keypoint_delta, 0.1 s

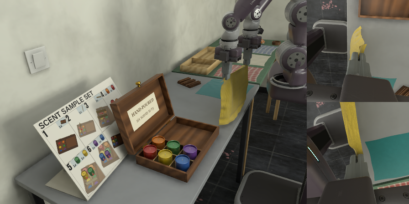R 421 396 1161, 0 100 0, -78 0 63, 2. L 280 394 990, -1 100 0, -78 -1 63, 2. Base. Camera 650, -3 45 89, 100 6 0

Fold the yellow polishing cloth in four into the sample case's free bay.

R486518511497501503504501497 L486519511504499497497499503 B500500500
